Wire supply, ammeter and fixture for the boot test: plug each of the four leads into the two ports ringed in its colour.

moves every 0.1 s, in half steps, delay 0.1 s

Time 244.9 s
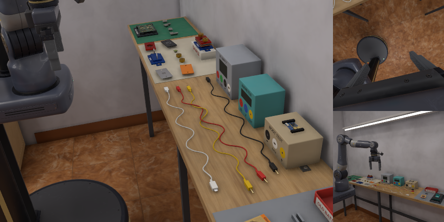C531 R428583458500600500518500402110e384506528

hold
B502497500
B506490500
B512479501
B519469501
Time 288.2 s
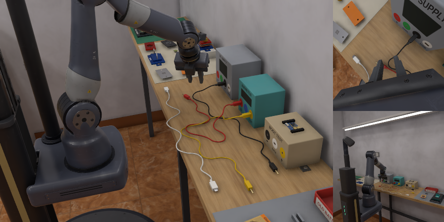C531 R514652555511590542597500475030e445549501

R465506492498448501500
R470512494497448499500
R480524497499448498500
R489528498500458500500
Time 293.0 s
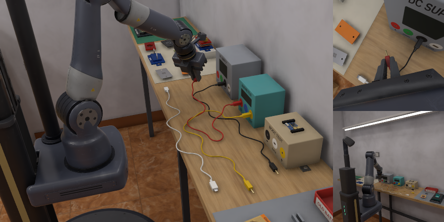C531 R517656567525590535581500442011e447550508

R525492525500554500500
R523496527500556500500
R518502531502554499500
R515508533502552499500
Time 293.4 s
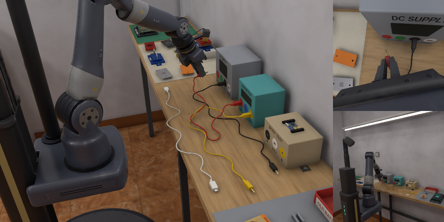C531 R522654573537590522552500415011e449552514

R511512530500544500500
R506510521500530500500
R502504512502516499500
R500500504502508499500
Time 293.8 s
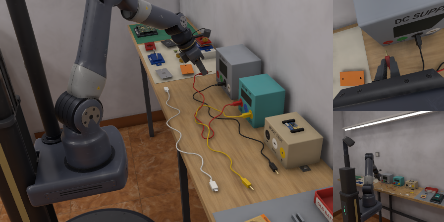C531 R525657579542590510524499403011e452556522

hold
hold
hold
R504502494
R508504493
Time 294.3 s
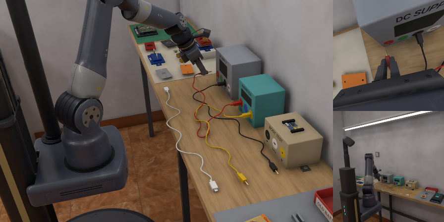C531 R525657580543590509520500402011e452556523

R514508491
R517508487
R517508489
R516504492
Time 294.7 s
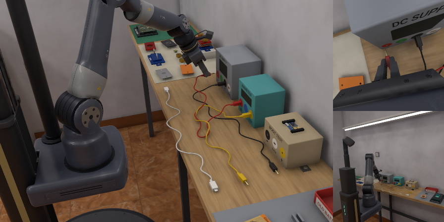C531 R528658579543590509520500402011e454557523

R516502496
R513500499
R511498500
R509498501
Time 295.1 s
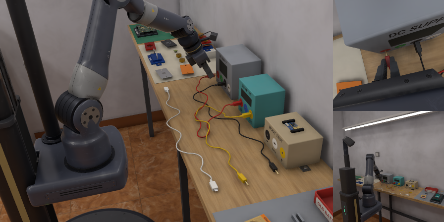C531 R531659578543590509520500402011e456558524

R504498500500500500500
hold
hold
R506498500
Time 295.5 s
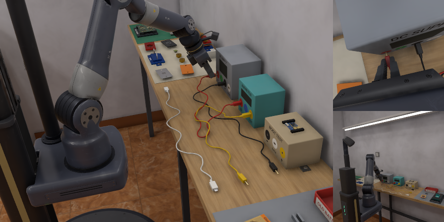C531 R532659578542590509520500402011e457559524

R513498499
R518498502
R522498502
R525498503
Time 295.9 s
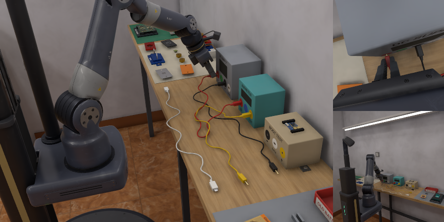C531 R533659579542590509521500402011e458559524

R523500504
R519500504502500495500
hold
hold
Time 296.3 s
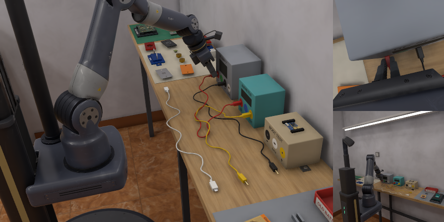C531 R534659579541591509521500402011e459560525

R506500500501500497500
R497500499
R497500497
hold
hold
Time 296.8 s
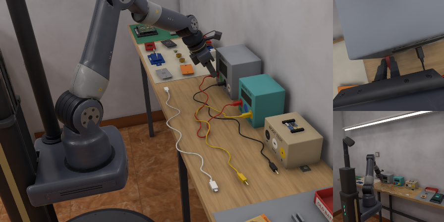C531 R534659579542590509521500402011e458559524

R499500496500500500513
hold
hold
hold
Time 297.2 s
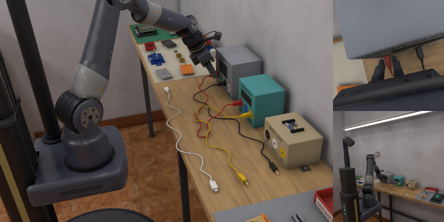C531 R534660579542590509521500402024e458559524

R496492500
R493482498500498500500
R485470495500490500500
R474462493500480500500
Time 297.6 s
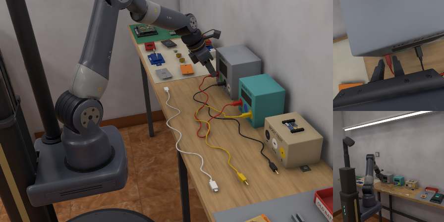C531 R533657579542590509522500403024e457559524

R460466492500470500500
R450478491500460500500
R443492492500452500504
R439498491500448500500
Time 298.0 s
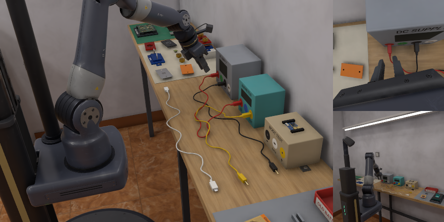C531 R524652577538590519546500411024e450554517

R436500490500446500500
R437500492500446500500
R437502492500444500500
R437502492500444500500
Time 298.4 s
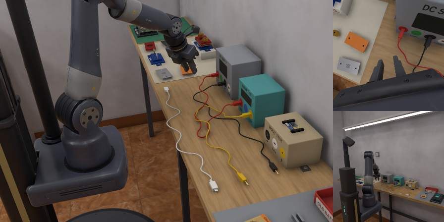C531 R510652576528590533577500436028e444550510

R436500490498444501506
R436500490498444501500
R436502490500444500500
R439506491500444500500
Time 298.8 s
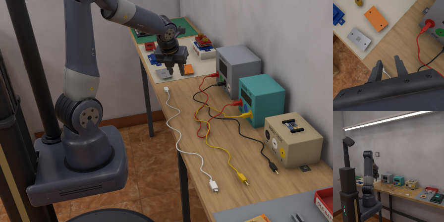C531 R497652574512591541596500473034e439548505

R451512495500448500500
R465524498501450502500
R479528502500458500500
R493524503500472500500
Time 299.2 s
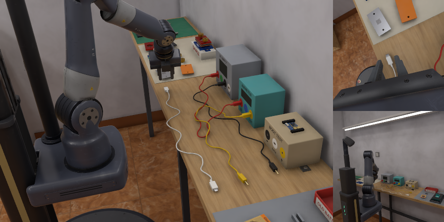C531 R487656573495590543599500510034e440548505

R497516503500484500500
R500506500
R499500498500498500500
hold
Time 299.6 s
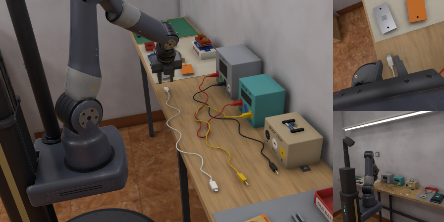C531 R486659574491590542598500520034e443549508

hold
R501506497
R500516496
R500524496
R500526496
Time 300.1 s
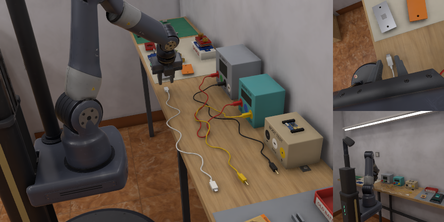C531 R487661573491590542598500521034e444550509

R501524497
R499520498
R499516498
R499512498
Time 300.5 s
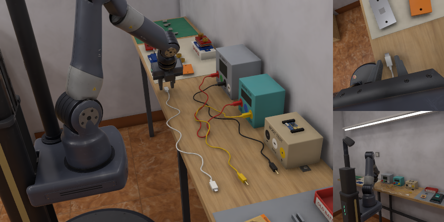C531 R487666573491590542598500521034e447551511

hold
hold
hold
R499500498500500500466
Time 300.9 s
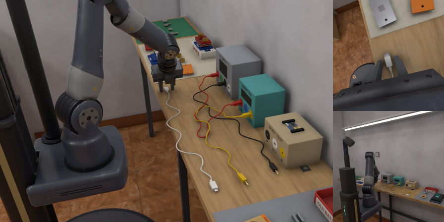C531 R487668573491590542598500521034e448551512

hold
hold
hold
hold
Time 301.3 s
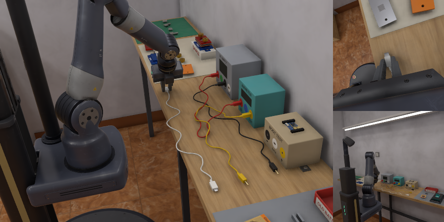C531 R487668573491590542598500521015e448551512

hold
R499494498500502500500
R499484498500504500500
R497470499500508500500
R497454497500514500500
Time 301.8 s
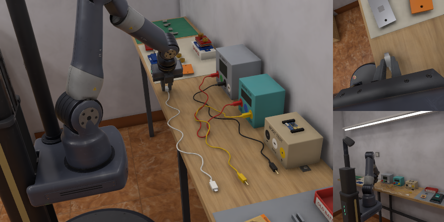C531 R487666573492591542598500519015e447551511

R499446496500520500500
R506446493500526500500
R518456487500532500500
R531468482500540500500
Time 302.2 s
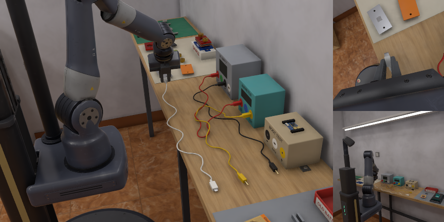C531 R487656572498591542600500505015e439548505

R543476477500548500500
R548482475502550499500
R552482474502552499500
R554484473500552500500
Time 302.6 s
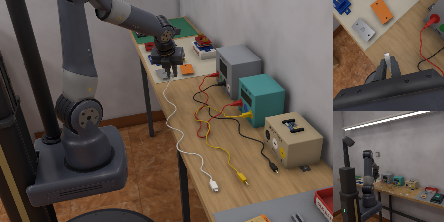C531 R495650568512590541596500472015e435547501

R552484474500552500500
R550484474500550500500
R550482474500550500500
R554484473500552500500
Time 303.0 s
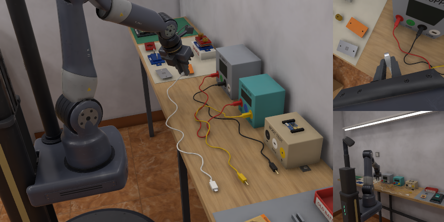C531 R507647563526590534579500438015e435547500

R549486473500552500500
R548490475500548500500
R545500477499542498500
R539516479499532498500
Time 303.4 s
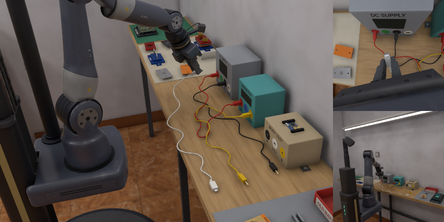C531 R518644557537590522550500414015e438547501

R533526481502524499500
R532534483502522499500
R528536483500518500500
R526534484500516500500
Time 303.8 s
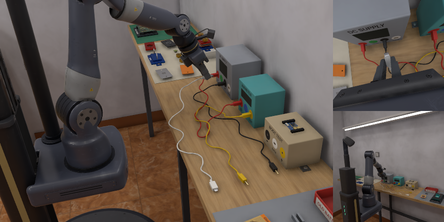C531 R526649553541590514531500405015e444549505

R523528487500514500500
R515520490500510500500
R509510495500506500500
hold
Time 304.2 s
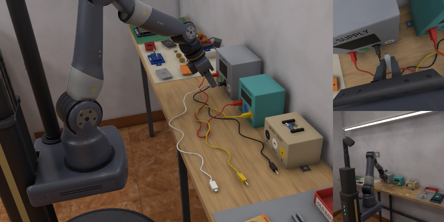C531 R531656551542590509522500402015e449551508

hold
R499498498
hold
R501500497
R507502495
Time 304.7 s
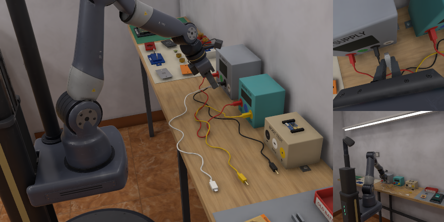C531 R531656551542590509520500402015e450551509

R514506492
R522510491
R524510491
R523506493
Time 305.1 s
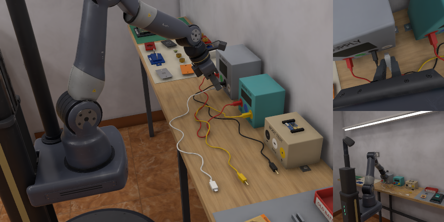C531 R535658549542590509521500402015e453552509

R520502497
R517500500
R515500501
R513498501
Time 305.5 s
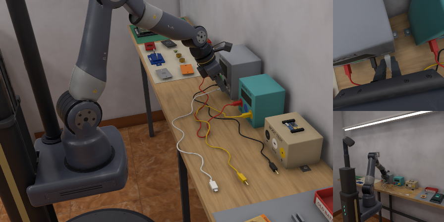C531 R539659549541591509521500402015e456554510

hold
R509498501
hold
hold
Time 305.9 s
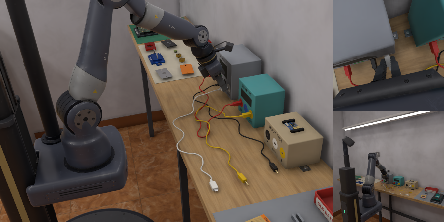C531 R540659549541591509520500402015e457554510

hold
R511498500500500496500
R513498501
R518498502
R518498502
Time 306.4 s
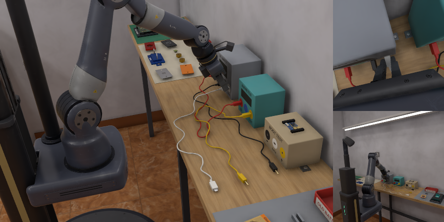C531 R541659549541591508520500402015e457554511

R518498502502500495500
hold
hold
R509498501501500497500
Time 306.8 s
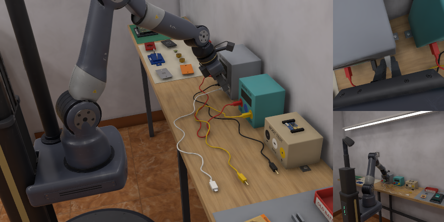C531 R541659549541591509521500402015e458555511

R499498498
R497498499
hold
hold
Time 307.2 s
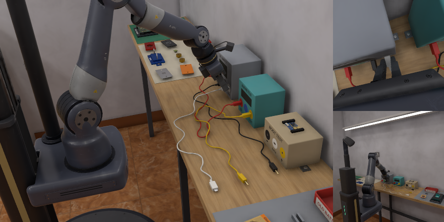C531 R541659549542590509521500402015e457554511

hold
hold
R497496499
hold
hold
R499498498
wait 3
R497498499500500500513
hold
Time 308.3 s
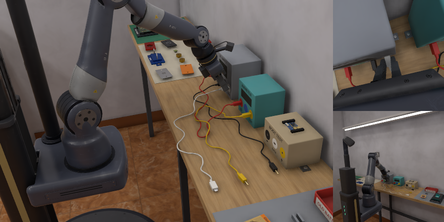C531 R541659549542590509521500402015e457554511

hold
hold
R497496499
R493484498500504500500
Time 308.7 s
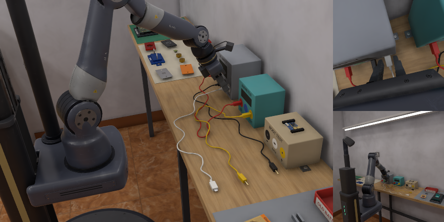C531 R540659549542590509521500402028e457554511

R488472492500508500500
R488462479501514502500
R492464458501522504500
R502476433502530506500
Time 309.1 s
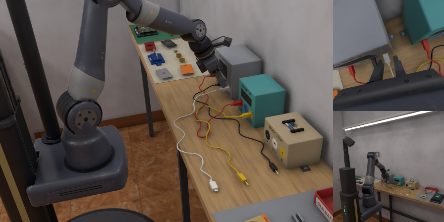C531 R538653547542591506512500401028e453552509

R509488413500536506500
R514496403501538508500
R515498398503540507500
R517498399503540507500
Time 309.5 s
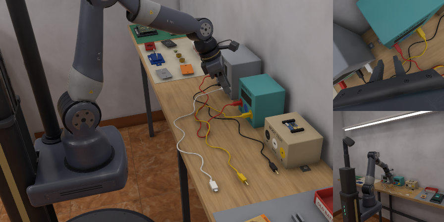C531 R541650528537593496486502401028e452551503

R516498397505540507506
R516498397505540507500
R515498400505540507500
R516498397505540507500
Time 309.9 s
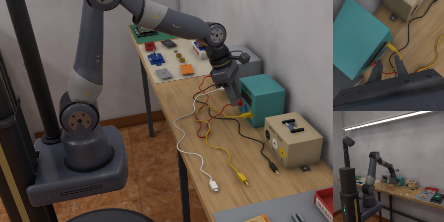C531 R544650506530595489457504410034e455551498

R516500397504540505500
R516500397506540504500
R515498398506538504500
R515498398506538504500
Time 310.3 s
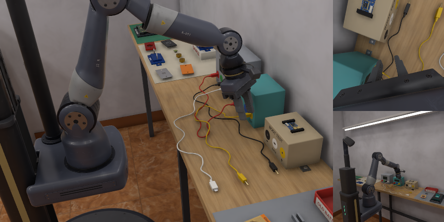C531 R548650484522597486432505427034e460553492

R516498397506540504500
R516500397508540503500
R515502404507538502500
R513510418504536500500
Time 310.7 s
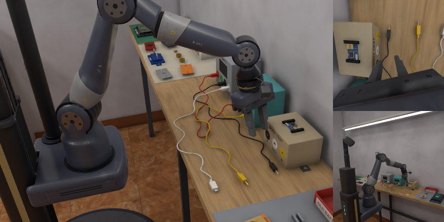C531 R552650462515598486414506450034e466557484

R511520434502534499500
R507532452502530499500
R504534466500526500500
R503526480500518500500
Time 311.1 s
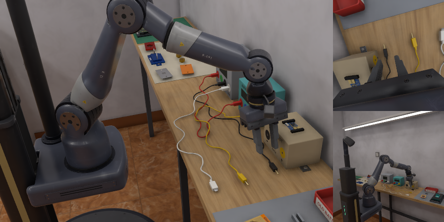C531 R554656449511598485404507473034e473561478

R501516487499510498500
R500506494499504498500
hold
hold
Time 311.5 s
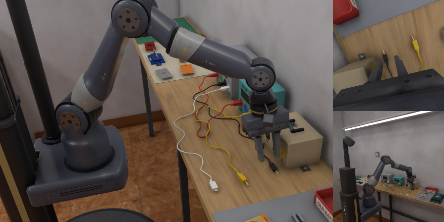C531 R555659446511598484402507480034e475563476

hold
hold
hold
R501500502
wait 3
R502500499494502496496
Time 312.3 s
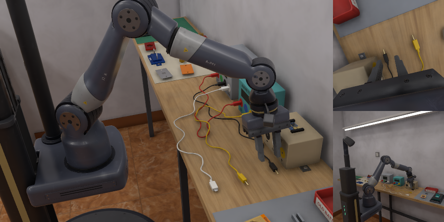C531 R555659447511598484402507480034e476563476

R506504500486502492500
R511508502480502488500
R514512503480502486500
R510516503486500490500
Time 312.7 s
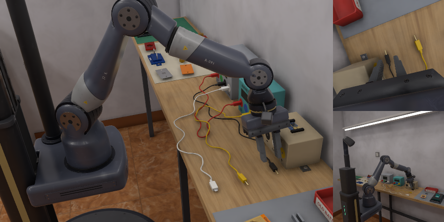C531 R557660447515596476403510480030e475563479

R504520500493500494500
R500520500
R498520501
R498516501
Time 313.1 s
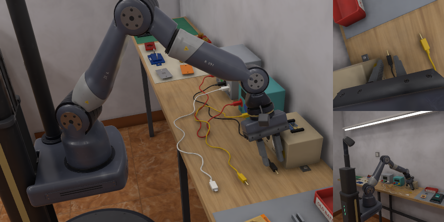C531 R558664447520593469403514479030e476563480

R499512498
hold
hold
hold
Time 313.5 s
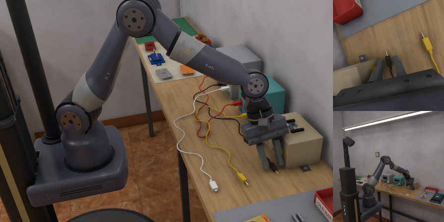C531 R558667447520593469403514479030e478564480

hold
R498500501498500501470
hold
hold
hold
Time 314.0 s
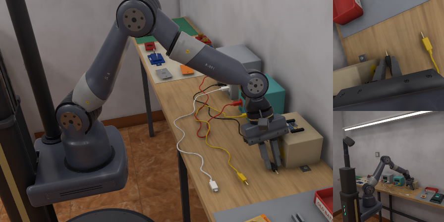C531 R558667447520593469403514479013e478564480

hold
hold
R496496500500498500500
R490490497501494502500
R484478498499484503500
